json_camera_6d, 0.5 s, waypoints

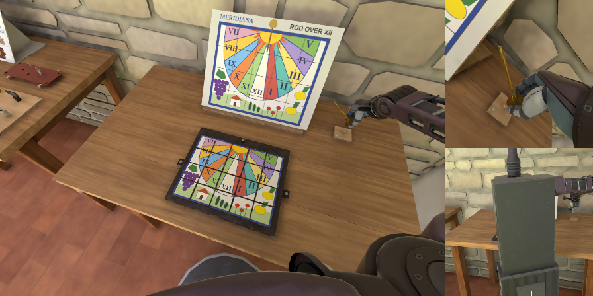R 437 -91 679, 0 56 83, 27 -80 54, 17, tips 13 22 104, 20 52 105, 5 51 105, -9 35 47, -18 35 43. Base. Camera 1431, 0 -56 -83
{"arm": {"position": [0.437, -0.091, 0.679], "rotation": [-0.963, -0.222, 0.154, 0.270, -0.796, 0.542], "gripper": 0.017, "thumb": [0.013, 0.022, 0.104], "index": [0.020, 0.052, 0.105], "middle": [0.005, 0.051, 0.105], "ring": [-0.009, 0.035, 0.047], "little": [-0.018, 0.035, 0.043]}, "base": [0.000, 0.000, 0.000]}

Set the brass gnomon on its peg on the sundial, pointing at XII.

{"arm": {"position": [0.358, -0.069, 0.661], "rotation": [-0.998, 0.056, -0.032, -0.065, -0.825, 0.561], "gripper": 0.002, "thumb": [0.014, 0.035, 0.101], "index": [0.019, 0.046, 0.103], "middle": [0.005, 0.046, 0.103], "ring": [-0.009, 0.036, 0.047], "little": [-0.018, 0.035, 0.043]}, "base": [0.000, 0.000, 0.000]}
